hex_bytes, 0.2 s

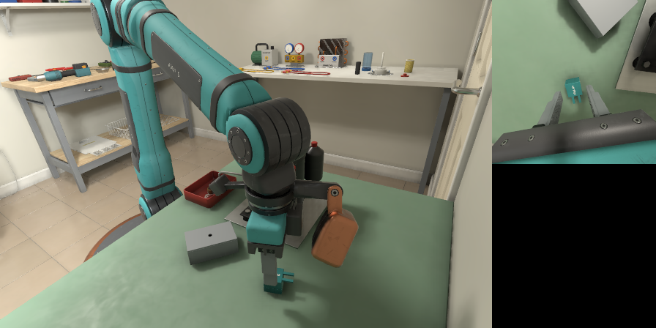R 20 355 325, 1 100 0, 25 0 97, 46. Camera 407, -3 46 89, 100 7 0

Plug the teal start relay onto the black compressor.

80580280A800800800961
